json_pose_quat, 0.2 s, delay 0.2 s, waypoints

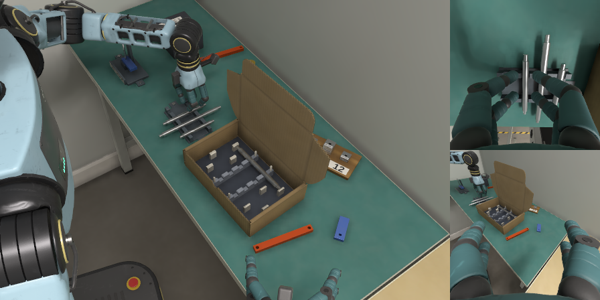R 424 -340 1086, 52 77 -38, 85 -52 10, 112, tips 19 -66 131, 19 66 131, -19 66 131, -19 -66 131. L 442 307 856, 0 1 -100, 26 -97 0, 19, tips 19 18 131, 19 -17 131, -19 -18 131, -19 18 131. Base. Camera 232 -585 1777, 20 59 -78, 94 -33 -1
{"right": {"position": [0.424, -0.340, 1.086], "rotation": [0.237, -0.711, -0.427, -0.506], "gripper": 0.112, "thumb": [0.019, -0.066, 0.131], "index": [0.019, 0.066, 0.131], "middle": [-0.019, 0.066, 0.131], "ring": [-0.019, -0.066, 0.131]}, "left": {"position": [0.442, 0.307, 0.856], "rotation": [0.003, -0.992, -0.129, -0.002], "gripper": 0.019, "thumb": [0.019, 0.018, 0.131], "index": [0.019, -0.017, 0.131], "middle": [-0.019, -0.018, 0.131], "ring": [-0.019, 0.018, 0.131]}, "base": [0.000, 0.000, 0.000]}

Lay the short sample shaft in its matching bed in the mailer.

{"right": {"position": [0.424, -0.339, 1.086]}, "left": {"position": [0.443, 0.307, 0.842], "rotation": [0.004, -0.992, -0.124, -0.002], "thumb": [0.019, 0.017, 0.131], "index": [0.019, -0.016, 0.131], "middle": [-0.019, -0.017, 0.131], "ring": [-0.019, 0.017, 0.130]}, "base": [0.001, -0.001, 0.001]}
